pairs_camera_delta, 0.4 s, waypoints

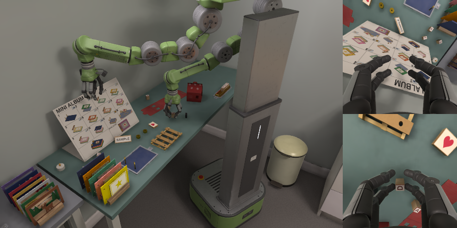R 9 3 1557, 2 82 57, -98 -9 15, 17, tips 18 -17 147, 18 16 146, -18 17 147, -18 -18 147. L -388 -98 1286, 2 82 57, -25 55 -79, 39, tips 18 28 147, 18 -28 147, -18 -28 147, -18 28 147. Base. Camera 925, -2 -83 -56

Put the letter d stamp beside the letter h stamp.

R: position x=+28 y=-43 z=-9 rotation rx=+0.0 ry=+1.4 rz=+1.0 grip=+1 thumb thumb_x=+0 thumb_y=+0 thumb_z=+0 index index_x=+0 index_y=+0 index_z=+0 middle middle_x=+0 middle_y=-4 middle_z=-1 ring ring_x=+0 ring_y=+4 ring_z=-1 | L: position x=+0 y=+0 z=+0 grip=+1 thumb thumb_x=+0 thumb_y=-1 thumb_z=+0 index index_x=+0 index_y=+0 index_z=+0 middle middle_x=+0 middle_y=+0 middle_z=+0 ring ring_x=+0 ring_y=+0 ring_z=+0 | base forward=+0 left=+0 turn_left=+0.0
